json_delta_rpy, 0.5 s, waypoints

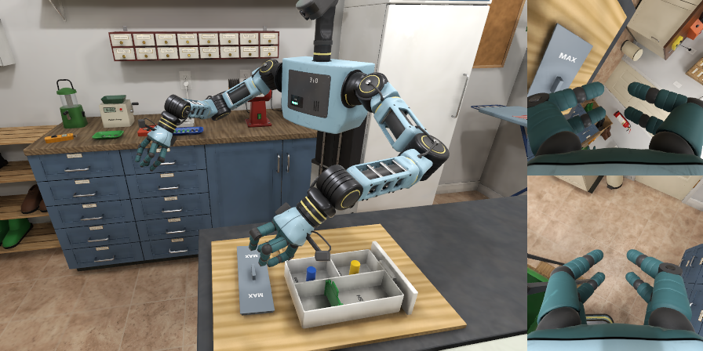R 641 -242 143, 64 -1 -77, -1 -100 0, 30, tips 19 -23 131, 19 23 131, -19 24 131, -19 -23 131. L 649 374 143, 69 -31 -65, 72 24 66, 25, tips 19 22 108, 19 -20 107, -19 -20 107, -19 20 107. Base. Camera 938 747 571, -57 -69 -45, -77 64 0

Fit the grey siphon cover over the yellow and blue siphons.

{"right": {"position": {"x": 0.2, "y": -0.3, "z": -0.2}, "thumb": {"thumb_x": 0.0, "thumb_y": -0.1, "thumb_z": 0.0}, "index": {"index_x": 0.0, "index_y": 0.1, "index_z": -0.1}, "middle": {"middle_x": 0.0, "middle_y": -0.1, "middle_z": 0.1}, "ring": {"ring_x": 0.0, "ring_y": 0.1, "ring_z": 0.1}}, "left": {"position": {"x": -15.4, "y": -25.9, "z": -28.1}, "rotation": {"roll": 33.1, "pitch": 18.2, "yaw": -5.2}, "grip": 0.23, "thumb": {"thumb_x": 0.0, "thumb_y": -0.1, "thumb_z": 1.4}, "index": {"index_x": 0.0, "index_y": -1.3, "index_z": 2.1}, "middle": {"middle_x": 0.0, "middle_y": -2.0, "middle_z": 2.1}, "ring": {"ring_x": 0.0, "ring_y": 1.3, "ring_z": 2.1}}}
